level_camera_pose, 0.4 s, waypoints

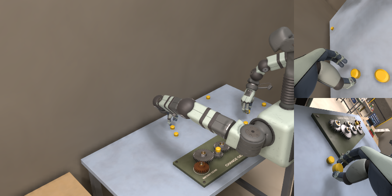R 483 1142 1691, 0 100 0, -65 0 -76, 17, tips 13 24 104, 20 54 105, 5 54 105, -8 35 47. L 67 1160 1649, 1 100 0, -55 1 -83, 39, tips 13 -13 104, 20 -65 105, 5 -65 105, -8 -34 55. Base. Camera 1209, -3 52 85, 100 6 0
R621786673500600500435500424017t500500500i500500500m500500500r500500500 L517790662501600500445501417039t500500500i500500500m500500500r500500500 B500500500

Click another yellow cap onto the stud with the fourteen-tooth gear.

R609784649500600499437499422002t502522492i498489496m500489496 L516791663501600500445501416039r500500499
